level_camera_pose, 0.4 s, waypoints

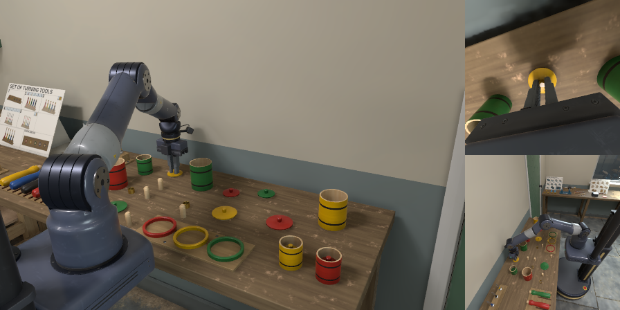R -243 610 1341, -1 100 -1, 86 0 -51, 12. Base. Camera 1432, -1 38 92, 100 4 0
R439652585499600499586500449012 B500500500

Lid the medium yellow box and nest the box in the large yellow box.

R440633584499600499586500449000
